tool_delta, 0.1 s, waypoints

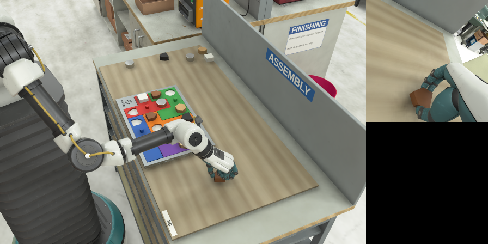R 128 981 794, 0 100 0, 100 0 -8, 32, tips 15 22 124, 24 68 125, 7 70 124, -10 42 56, -22 42 51. Base. Camera 1021, 0 68 73, 100 0 0

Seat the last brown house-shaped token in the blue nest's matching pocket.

R500500477500500498486t501513497i499493498m500495499r500500500l500500500 B500500500
